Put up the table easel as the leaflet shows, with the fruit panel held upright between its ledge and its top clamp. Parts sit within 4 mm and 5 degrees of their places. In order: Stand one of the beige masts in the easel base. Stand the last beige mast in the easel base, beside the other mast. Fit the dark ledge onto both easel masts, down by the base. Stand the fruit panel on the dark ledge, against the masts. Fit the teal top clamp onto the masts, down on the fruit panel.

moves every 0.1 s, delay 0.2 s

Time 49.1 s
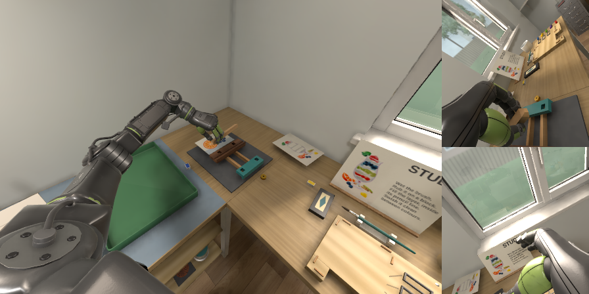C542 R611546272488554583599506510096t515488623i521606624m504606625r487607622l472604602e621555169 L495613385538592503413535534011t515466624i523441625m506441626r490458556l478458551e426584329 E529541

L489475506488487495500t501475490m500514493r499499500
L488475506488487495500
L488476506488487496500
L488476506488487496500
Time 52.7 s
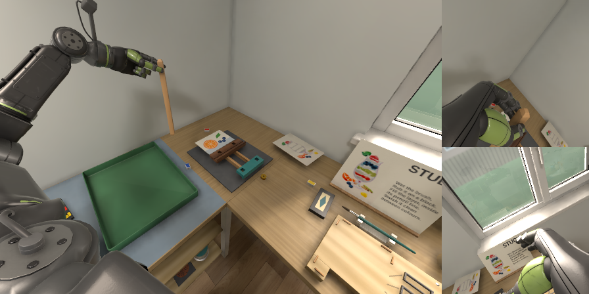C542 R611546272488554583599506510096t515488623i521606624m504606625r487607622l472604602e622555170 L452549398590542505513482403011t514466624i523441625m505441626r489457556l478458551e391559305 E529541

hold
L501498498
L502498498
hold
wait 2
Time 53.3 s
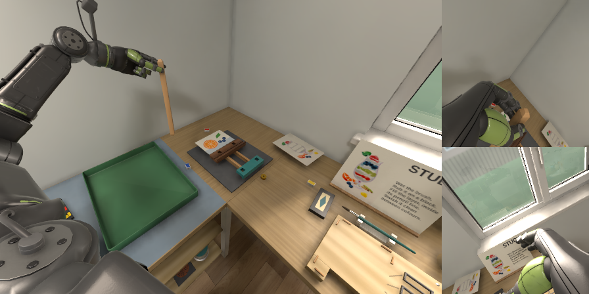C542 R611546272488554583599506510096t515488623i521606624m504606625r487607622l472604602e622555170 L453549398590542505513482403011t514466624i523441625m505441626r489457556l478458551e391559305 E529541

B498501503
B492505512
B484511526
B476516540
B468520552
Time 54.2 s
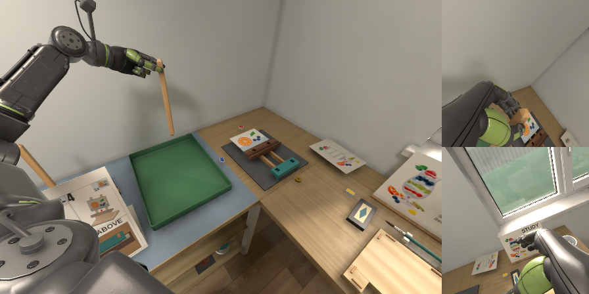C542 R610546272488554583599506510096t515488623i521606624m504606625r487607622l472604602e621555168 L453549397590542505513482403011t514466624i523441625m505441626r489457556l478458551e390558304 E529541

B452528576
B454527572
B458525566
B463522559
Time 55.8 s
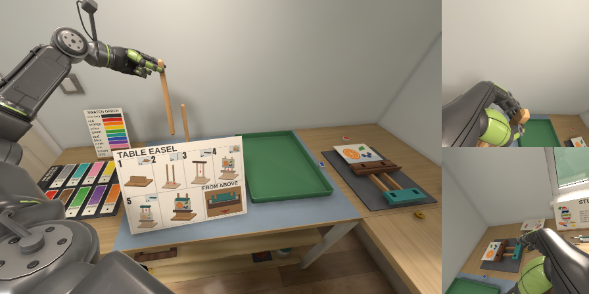C542 R611546272489554583599506510096t515488623i521606624m504606625r487607622l472604602e622555170 L453549398591542505513482402011t514467624i523441625m505441625r489457556l478458551e391559305 E529541

hold
L497505505
L492513512
L487522519499501500500
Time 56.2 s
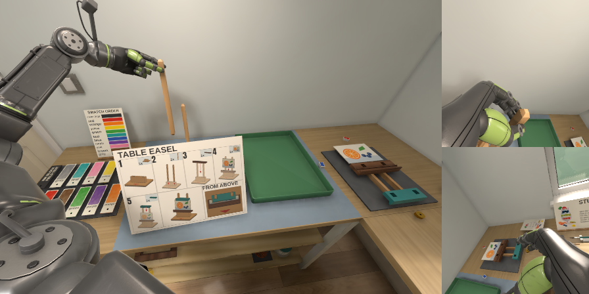C542 R611546272488554583599506510096t515488623i521606624m504606625r487607622l472604602e622555170 L452550398591542505513482402011t514467624i523441625m505441625r489457556l478458551e391559306 E529541

L483527523
L481534523
L479539519
L479537513501499500500
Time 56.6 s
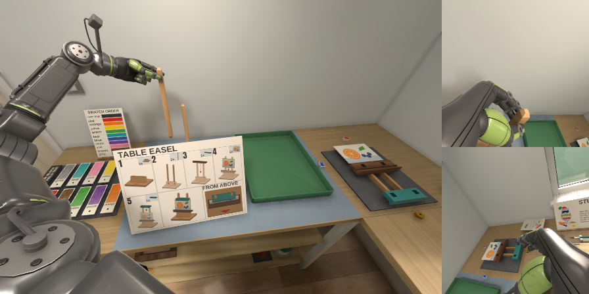C542 R611546272488554583599506510096t515488623i521606624m504606625r487607622l472604602e622555170 L446562407591542503512481403011t514467624i523441625m505441625r489457556l478458551e394562310 E529541

L481532507
L486524503
L492517500
L497508499
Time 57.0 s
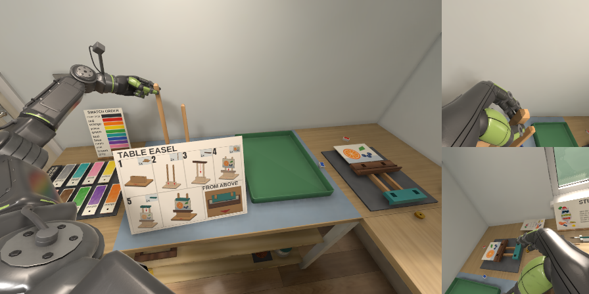C542 R611546272488554583599506510096t515488623i521606624m504606625r487607622l472604602e622555170 L438578412591542504513482402011t514467624i523441625m505441625r489457556l478458551e395566310 E529541

hold
hold
hold
L500498498
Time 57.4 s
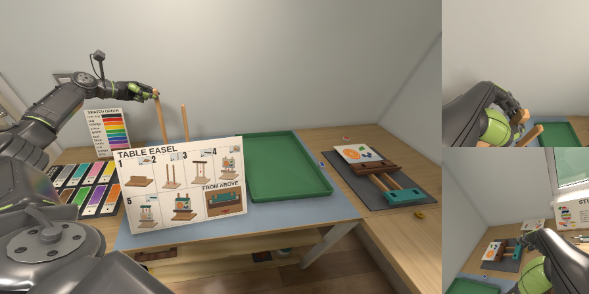C542 R611546272488554583599506510096t515488623i521606624m504606625r487607622l472604602e622555170 L437580412591542504513482402011t514467624i523441625m505441625r489457556l478458551e395566310 E529541

L500500498
L500504499501499500500
L500508499
L500511498
L500509497500500499500
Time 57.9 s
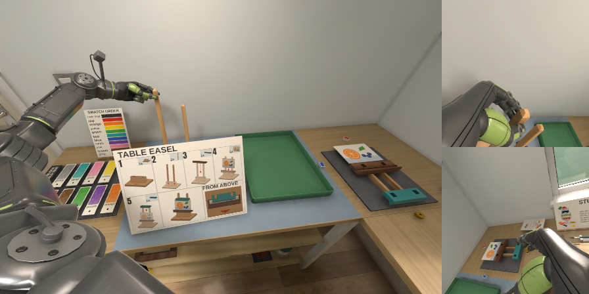C542 R611546272488554583599506510096t515488623i521606624m504606625r487607622l472604602e622555170 L437581412591542505514483402011t514467624i523441625m505441625r489457556l478458551e394566309 E529541

hold
hold
hold
hold
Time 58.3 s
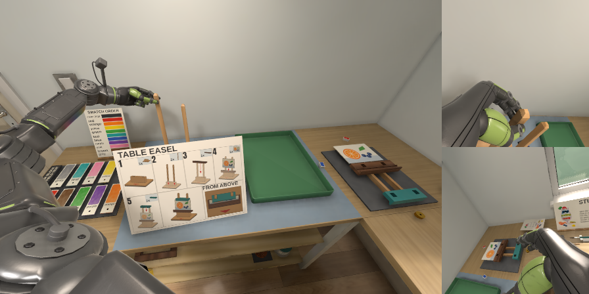C542 R611546272488554583599506510096t515488623i521606624m504606625r487607622l472604602e622555170 L436584412591541506514483402011t514467624i523441625m505441625r489457556l478458551e394566309 E529541

L502504498
L502510497
L502516496
L501517496
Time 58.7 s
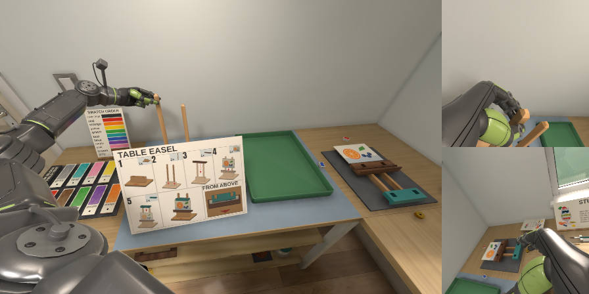C542 R611546272488554583599506510096t515488623i521606624m504606625r487607622l472604602e622555170 L437588411591541506514483402011t514467624i523441625m505441625r489457556l478458551e393567308 E529541

L501517496
L501515496
L501512497
L500509497
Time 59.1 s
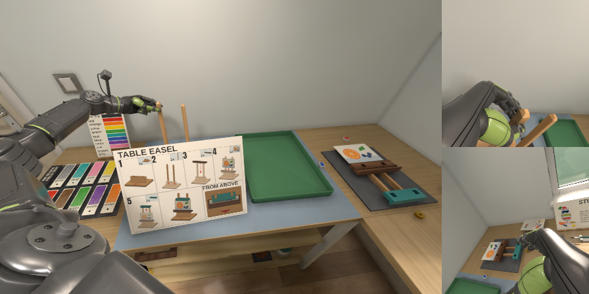C542 R611546272488554583599506510096t515488623i521606624m504606625r487607622l472604602e622555170 L437595410591541506514483403011t514467624i523441625m505441625r489457556l478458551e393568307 E529541

L500505498
hold
hold
hold
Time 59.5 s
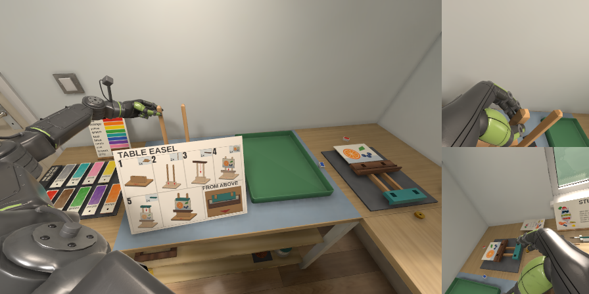C542 R611546272488554583599506510096t515488623i521606624m504606625r487607622l472604602e622555170 L437597409591541506514483402011t514467624i523441625m505441625r489457556l478458551e393568307 E529541

Lt500487496i499505498m500507497
Lt499500500i500501500m500501500
Lt500502500i500498500m500498500
Lt500504500i500496500m500496500
L501499499t500509499i500489500m500489499r500501502l500501501
Lt501522499i500477500m500477499r500500504l500500503
Lt501521500i501479501m501478500r500501505l501502504
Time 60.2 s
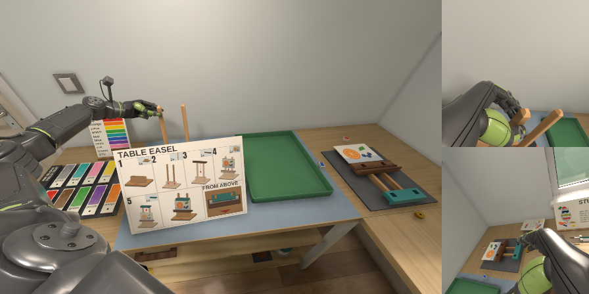C542 R611546272488554583599506510096t515488623i521606624m504606625r487607622l472604602e622555170 L437598409591541505514482403025t514474624i523434625m505434625r490458557l478459551e393568307 E529541

Lt501514500i501486500r500501503l501502506
Lr501503504
Lr500502503l501501504
Lr500502503
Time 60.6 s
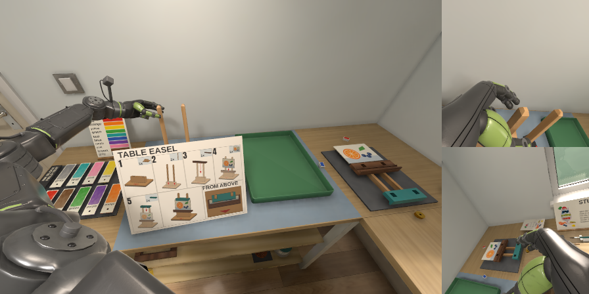C542 R611546272488554583599506510096t515488623i521606624m504606625r487607622l472604602e622555170 L437597409591541506514483403061t515491624i524416626m506415625r490459562l478461557e393568307 E529541

Lr500500502
Lr500500502l500500501
hold
L496496498
L488493498
L480489498500500501500
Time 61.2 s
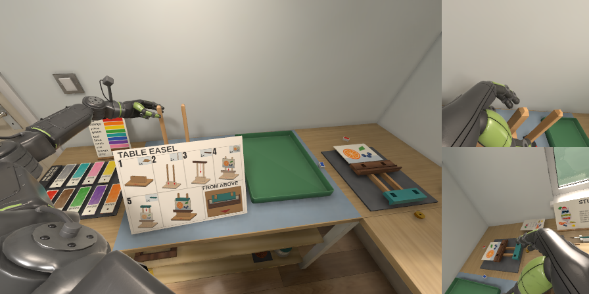C542 R611546272488554583599506510096t515488623i521606624m504606625r487607622l472604602e622555170 L437597409591541505514483402061t515491624i524416625m506415625r490460565l479461560e392568307 E529541

L476487497
L478482498498499503500
L485476500497496505500
L496470502496493508500
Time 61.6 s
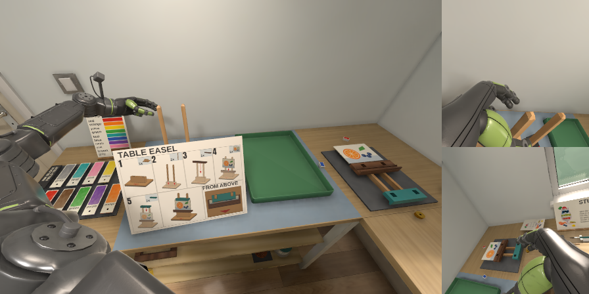C542 R611546272488554583599506510096t515488623i521606624m504606625r487607622l472604602e622555170 L427592409590543506515482403061t515491624i524416625m506415625r490460566l478461560e392566306 E529541

L508466504495491510500
L515467504496489510500
L518472502498489509500
L516479498499491507500
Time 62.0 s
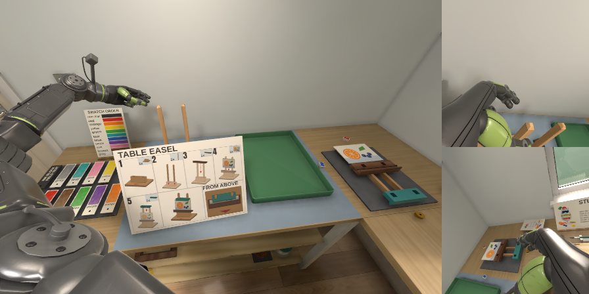C542 R611546272488554583599506510096t515488623i521606624m504606625r487607622l472604602e622555170 L428579411582555513529479407061t515491624i524416625m506415625r490460566l478461560e392562306 E529541

L512484496499493505500
L507490497500496503500
hold
hold
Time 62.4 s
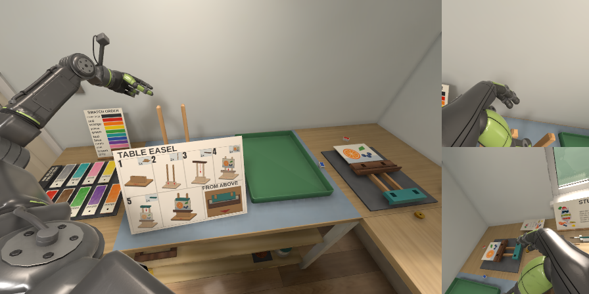C542 R611546272488554583599506510096t515488623i521606624m504606625r487607622l472604602e622555170 L433573411576562521541481411061t515491624i524416625m506415625r490460566l478461560e391561306 E529541

L500499499500500500500
hold
hold
B501499498
B503498491
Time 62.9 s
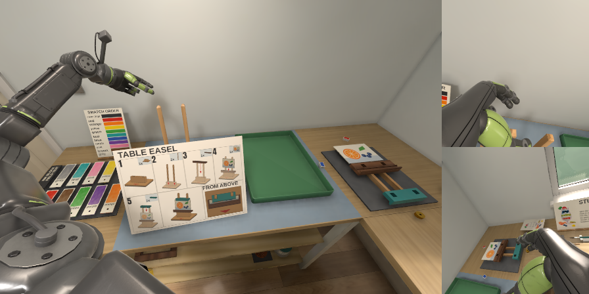C542 R611546272488554583599506510096t515488623i521606624m504606625r487607622l472604602e622555170 L433573411576562521541481411061t515491624i524416625m506415625r490460566l478461560e391561306 E529541

B507495480
B511493469
B514490459
B517487450
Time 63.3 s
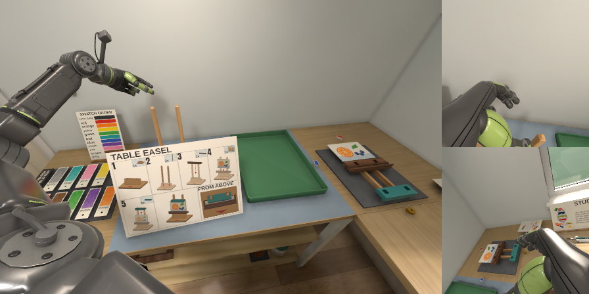C542 R611546272489554583599506510096t515488623i521606624m504606625r487607622l472604602e623555171 L434573411576562521541481411061t515491624i524416625m506415625r490460566l478461560e390561305 E529541

B520485442
B522483435
B524482429
B525481425
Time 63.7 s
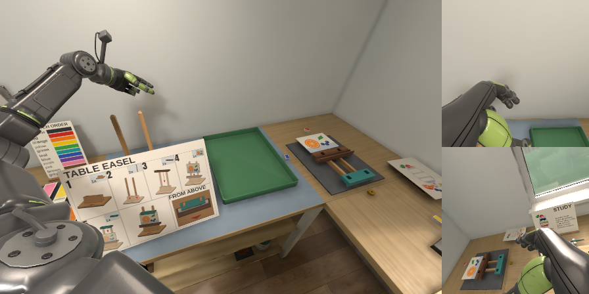C542 R611546272488554583599506510096t515488623i521606624m504606625r487607622l472604602e622555169 L434573411576562521541481411061t515491624i524416625m506415625r490460566l478461560e392561306 E529541

B526480421
B527479419
B527478419
B527479421
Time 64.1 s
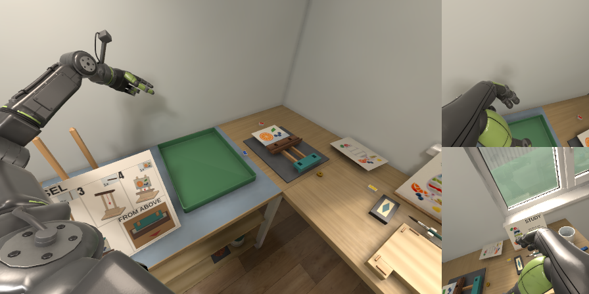C542 R611546272488554583599506510096t515488623i521606624m504606625r487607622l472604602e622555172 L434573411576562521541481411061t515491624i524416625m506415625r490460566l478461560e388561302 E529541

B526480423
B525481426
B523482431
B520484438
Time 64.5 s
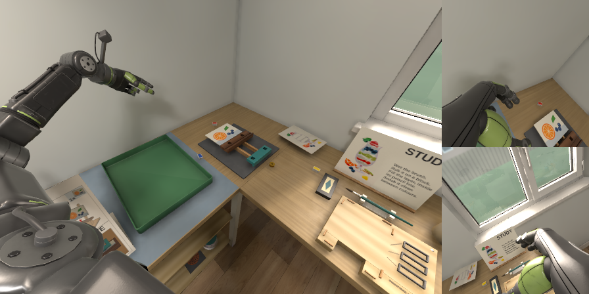C542 R611546272488554583599506510096t515488623i521606624m504606625r487607622l472604602e621555172 L433573411576562521541481411061t515491624i524416625m506415625r490460566l478461560e388561302 E529541

B518486446
B515489455
B512491464
B509494474
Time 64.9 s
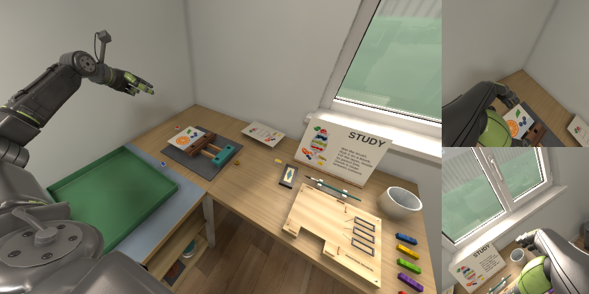C542 R611546272488554583599506510096t515488623i521606624m504606625r487607622l472604602e621555171 L433573411576562521541481411061t515491624i524416625m506415625r490460566l478461560e389561304 E529541

B506496485
hold
hold
hold
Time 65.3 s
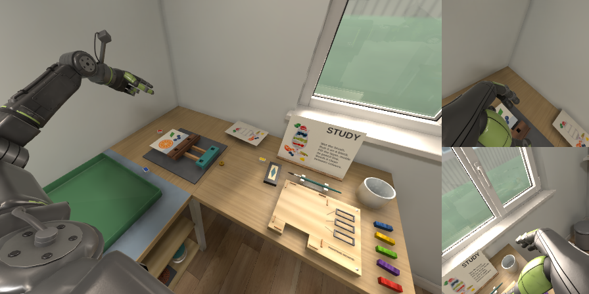C542 R611546272488554583599506510096t515488623i521606624m504606625r487607622l472604602e621555169 L433573411576562521541481411061t515491624i524416625m506415625r490460566l478461560e391561306 E529541

hold
hold
hold
L504507500499498502500
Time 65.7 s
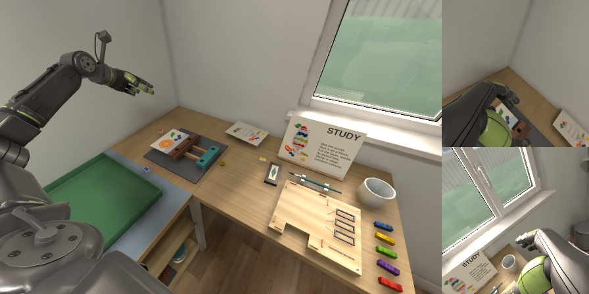C542 R611546272488554583599506510096t515488623i521606624m504606625r487607622l472604602e622555170 L433573411576562521541481411061t515491624i524416625m506415625r490460566l478461560e392561306 E529541

L507517501497496504500
L511528503496495507500
L513535504495493509500
L515542503494490510500
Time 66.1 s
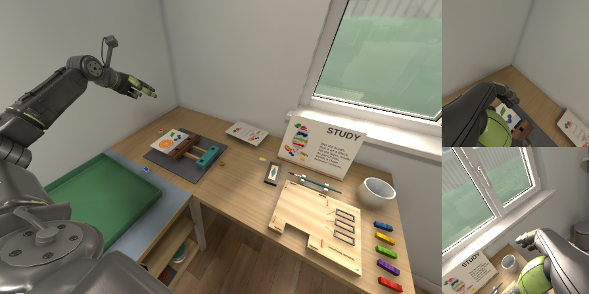C542 R611546272488554583599506510096t515488623i521606624m504606625r487607622l472604602e622555170 L436580412571567522546480413061t515491624i524416625m506415625r490460566l478461560e392562308 E529541

L515546501495489511500
L513548498495489512500
L511548494496489511500
L510548491497489511500
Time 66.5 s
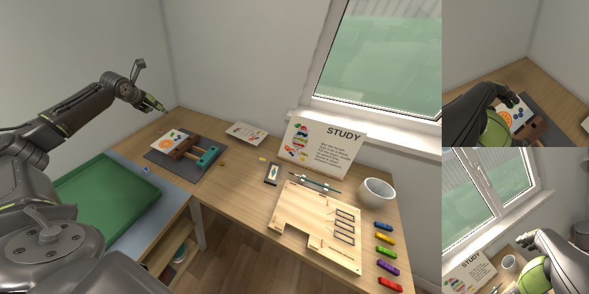C542 R611546272488554583599506510096t515488623i521606624m504606625r487607622l472604602e622555170 L441603412553580527563483424061t515491624i524416625m506415625r490460566l479461560e396568311 E529541

L509548488497489511500
L509548487498488510500
L509546486498488509500
L508542488498490509500e514517508
